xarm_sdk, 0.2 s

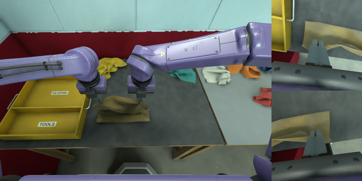R 406 -18 187, 5 1 -100, 1 -100 -1, 2. L 405 153 186, 5 0 -100, 1 -100 0, 2. Base. Head 0 54. Camera 122 0 637, 58 0 -81, 0 -100 0
right.set_servo_cartesian([406.0, -18.1, 187.3, -179.6, -2.8, 0.3])
right.set_gripper_position(19)
left.set_servo_cartesian([404.8, 152.9, 185.7, 179.8, -2.8, 0.7])
left.set_gripper_position(20)
base.move(0.0, 0.0, 0.0)
head.move(0.0, 54.5)

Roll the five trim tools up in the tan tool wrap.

right.set_servo_cartesian([352.8, -19.1, 168.1, -179.5, 5.2, 0.3])
right.set_gripper_position(6)
left.set_servo_cartesian([351.7, 153.0, 166.5, 179.9, 5.7, 0.7])
left.set_gripper_position(7)
head.move(-0.2, 54.4)
